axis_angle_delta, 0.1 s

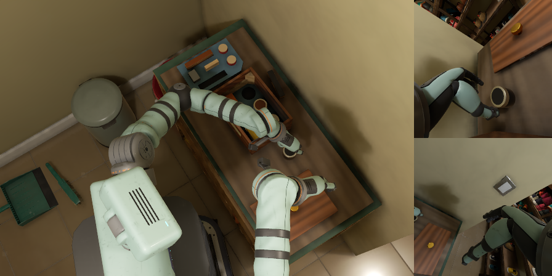R 475 -1 470, 0 0 -100, 100 0 0, 81, tips 13 -10 103, 18 89 104, 3 90 105. L 531 220 89, 14 15 -98, -74 67 0, 40, tips 12 -3 104, 12 -76 105, 6 -36 62. Base. Camera 273 -203 1615, 0 33 -95, 97 -24 -8

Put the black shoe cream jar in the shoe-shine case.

right position: 0.0 0.0 0.0
left position: 0.0 0.0 -0.5; rotation: -0.16 -0.41 0.90 0.1; gripper: 4.1; thumb: 0.0 0.0 0.0; index: 0.0 0.0 0.0; middle: 0.0 0.0 0.0
base: 0.0 0.0 0.0
